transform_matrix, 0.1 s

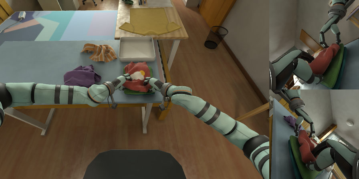R 492 -69 846, 37 31 -88, 66 57 48, 24, tips 13 19 105, 18 56 105, 4 56 105. L 505 40 851, 42 -35 -84, -65 53 -54, 43, tips 12 -13 104, 17 -69 105, 4 -67 105. Base. Head 0 50. Camera 125 0 1372, 55 0 -83, 0 -100 0
right matrix: -0.651 0.664 0.368 0.492 0.759 0.572 0.312 -0.069 -0.004 0.483 -0.876 0.846; gripper: 0.024; thumb: 0.013 0.019 0.105; index: 0.018 0.056 0.105; middle: 0.004 0.056 0.105
left matrix: -0.638 -0.648 0.417 0.505 -0.770 0.533 -0.351 0.040 0.005 -0.545 -0.839 0.851; gripper: 0.043; thumb: 0.012 -0.013 0.104; index: 0.017 -0.069 0.105; middle: 0.004 -0.067 0.105
base: 0.000 0.000 0.000
head: 0.001 0.874

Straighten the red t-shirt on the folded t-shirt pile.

right matrix: -0.650 0.643 0.404 0.494 0.760 0.547 0.351 -0.067 0.004 0.535 -0.845 0.844; gripper: 0.014; thumb: 0.013 0.025 0.105; index: 0.018 0.051 0.105; middle: 0.004 0.051 0.105
left matrix: -0.637 -0.648 0.417 0.508 -0.770 0.532 -0.351 0.039 0.005 -0.545 -0.839 0.850; gripper: 0.035; thumb: 0.012 -0.016 0.104; index: 0.017 -0.064 0.105; middle: 0.004 -0.062 0.105
head: 0.003 0.871
